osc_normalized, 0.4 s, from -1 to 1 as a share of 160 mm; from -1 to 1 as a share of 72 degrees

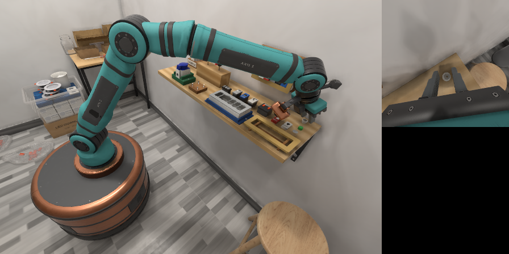R 931 -475 879, 53 -5 -85, -9 -100 0, 30. Base. Camera 279 -777 1290, 31 67 -67, 92 -39 4

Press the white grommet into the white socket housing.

[-0.035, 0.002, 0.122, 0.000, 0.000, 0.000, 0.45, 0.000, 0.000, 0.000]
